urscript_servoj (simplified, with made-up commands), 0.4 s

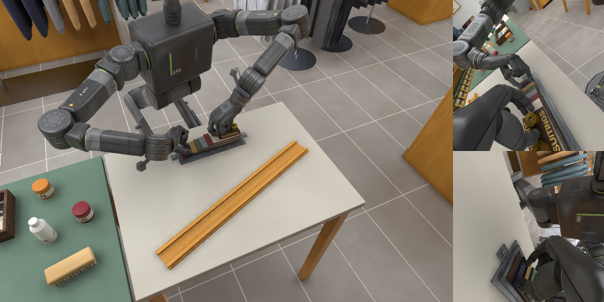R joints 88 66 -84 111 135 -81 -139, 367 -185 33, 16 60 -78, -96 27 0, 12, tips 14 28 124, 15 66 125, 6 43 73, -9 41 65, -21 39 58. L joints 118 21 -108 102 128 -46 -40, 407 -54 71, 0 1 -100, 25 97 1, 32, tips 14 -23 124, 24 -70 125, 6 -71 125, -10 -40 65, -22 -40 58. Torso joints 175. Base. Camera 1026 -527 872, -50 40 -76, 63 78 0
right: servoj([1.5276, 1.1536, -1.4630, 1.9291, 2.3501, -1.4100, -2.4345])
right: rq_move(224)
right: set_thumb([0.014, 0.028, 0.124])
right: set_index([0.015, 0.066, 0.125])
right: set_middle([0.006, 0.043, 0.073])
right: set_ring([-0.009, 0.041, 0.065])
right: set_little([-0.021, 0.039, 0.058])
left: servoj([2.0620, 0.3679, -1.8825, 1.7821, 2.2267, -0.7943, -0.6928])
left: rq_move(170)
left: set_thumb([0.014, -0.023, 0.124])
left: set_index([0.024, -0.070, 0.125])
left: set_middle([0.006, -0.071, 0.125])
left: set_ring([-0.010, -0.040, 0.065])
left: set_little([-0.022, -0.040, 0.058])
set_torso([0.175])
set_base([0.000, 0.000, 0.0000])

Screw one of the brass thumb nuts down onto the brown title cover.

right: servoj([1.5229, 1.1516, -1.4687, 1.9283, 2.3395, -1.4070, -2.4367])
right: rq_move(222)
right: set_thumb([0.015, 0.028, 0.124])
right: set_index([0.015, 0.067, 0.125])
left: servoj([2.5505, 0.1403, -2.3794, 2.0329, 2.0227, -0.1501, 0.2808])
left: rq_move(171)
left: set_thumb([0.015, -0.023, 0.124])
left: set_middle([0.006, -0.070, 0.125])
left: set_ring([-0.010, -0.040, 0.066])
left: set_little([-0.022, -0.040, 0.059])
set_base([0.000, 0.000, 0.0001])
